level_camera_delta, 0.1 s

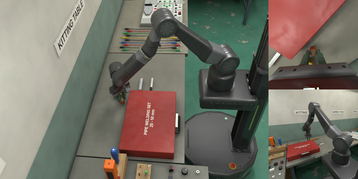R -177 1147 1028, 0 100 0, -76 0 -65, 25. Base. Camera 1191, -7 72 69, 100 9 0

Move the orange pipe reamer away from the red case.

R503468506500500500490 B500500500
